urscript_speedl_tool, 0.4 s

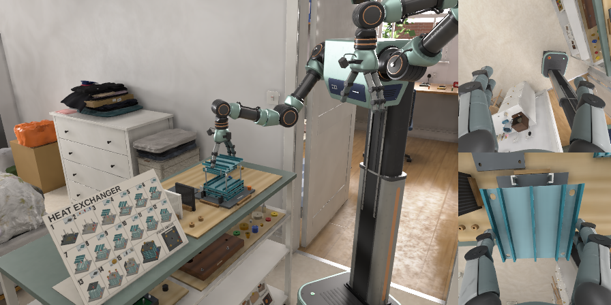R -45 573 1522, 0 100 0, 58 0 82, 126, tips 0 -74 146, 12 71 147, -12 70 147. L 370 225 1033, 0 100 0, -35 0 94, 126, tips 0 75 145, 12 -74 147, -12 -74 147. Base. Camera 759, -1 33 94, 100 3 0

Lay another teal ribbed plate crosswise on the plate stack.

speedl(in_tool([-0.008, -0.007, 0.021, 0.00, 0.00, 0.00]), a=5) # right
rq_move(27) # right
set_thumb([0.000, 0.000, 0.000]) # right
set_index([0.000, 0.000, 0.000]) # right
set_middle([0.000, 0.000, 0.000]) # right
speedl(in_tool([-0.001, 0.002, -0.001, 0.00, 0.00, 0.00]), a=5) # left
rq_move(0) # left
set_thumb([0.000, 0.000, 0.000]) # left
set_index([0.000, 0.000, 0.000]) # left
set_middle([0.000, 0.000, 0.000]) # left
set_base([0.000, 0.000, 0.000])
